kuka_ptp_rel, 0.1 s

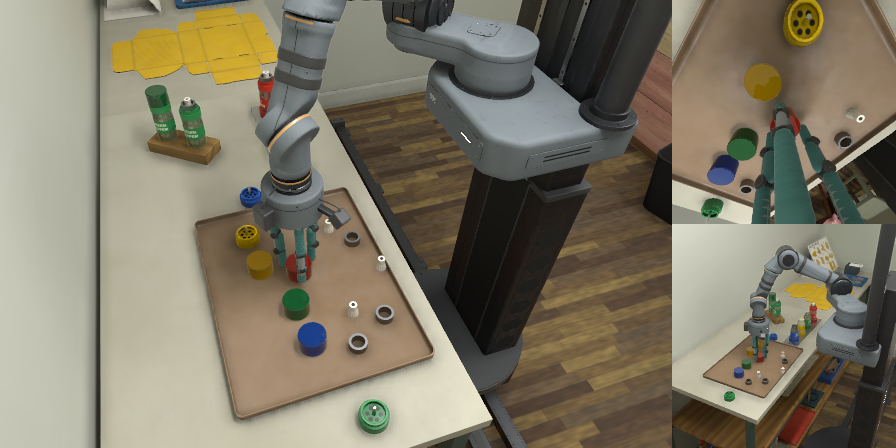R joints 48 -85 54 102 -7 27 35, 467 112 36, 0 0 -100, -8 -100 0, 46. Torso joints 813. Base. Camera 588 718 766, -21 -67 -71, -95 31 0

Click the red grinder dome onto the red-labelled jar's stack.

PTP_REL {A1 0.44, A2 0.15, A3 -2.21, A4 1.12, A5 -0.30, A6 1.26, A7 -0.95}
GRIP(37.1)
